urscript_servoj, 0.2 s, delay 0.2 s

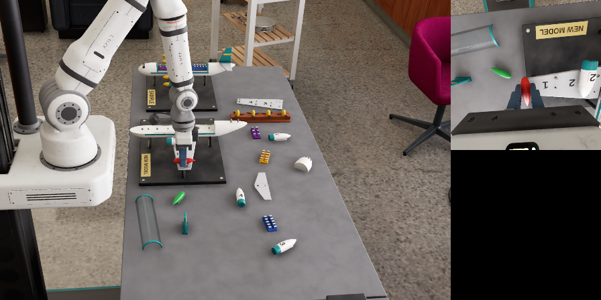R joints -17 31 140 2 8 16, 376 100 100, 0 1 -100, 1 100 1, 18. Torso joints 592. Base. Camera 288 -1293 1073, 13 82 -55, 99 -12 5
servoj([-0.3041, 0.5480, 2.4510, 0.0386, 0.1401, 0.2732])
rq_move(214)
set_torso([0.592])
set_base([0.000, 0.000, 0.0000])

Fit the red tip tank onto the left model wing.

servoj([-0.3057, 0.5658, 2.4495, 0.0423, 0.1235, 0.2709])
rq_move(255)
